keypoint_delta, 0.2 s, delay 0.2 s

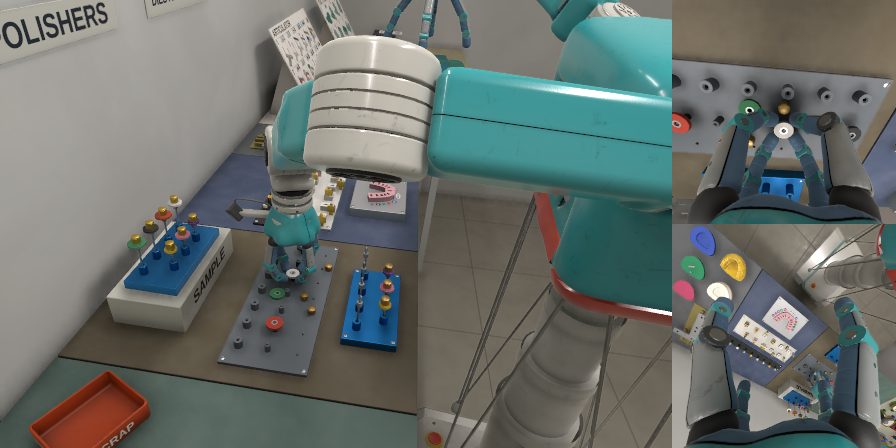R 175 159 884, 0 100 0, -26 0 -97, 126, tips 0 -73 123, 72 0 123, 0 72 123, -72 0 123. L -51 466 567, -1 100 0, -66 -1 75, 22, tips 0 18 123, 17 0 123, 0 -18 123, -17 0 124. Camera 1341, 2 55 84, 100 -4 0

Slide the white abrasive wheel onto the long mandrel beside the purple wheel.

R500500500500500500500500500 L500499499513501487488501515t500498500i496500499m500505500r506500498
